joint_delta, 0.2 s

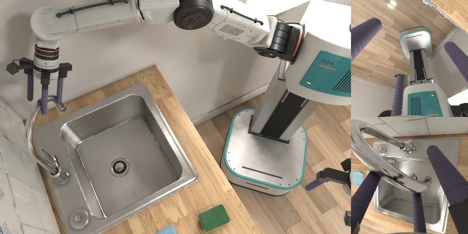R joints 148 38 -61 54 67 -75 -61, 516 -881 477, 57 -10 -82, -2 -99 11, 80. L joints 151 4 44 81 6 -96 72, 566 -20 532, 0 0 -100, 0 -100 0, 116. Torso joints 785. Camera 841 -357 1276, -44 -13 -89, -29 96 0

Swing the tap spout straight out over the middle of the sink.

R504496498505499501499500
